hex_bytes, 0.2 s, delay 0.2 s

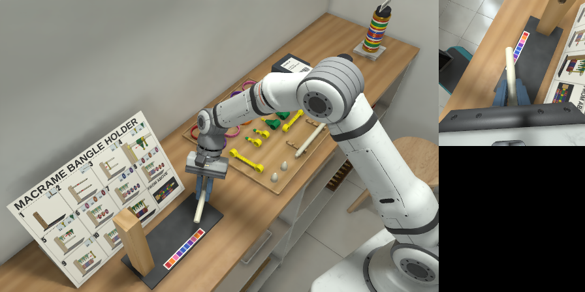R -48 895 581, -14 88 -46, -98 -5 20, 15. Base. Camera 1015, 0 76 65, 100 0 0

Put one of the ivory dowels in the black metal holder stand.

9178DB89474385B9A1FFF800800800
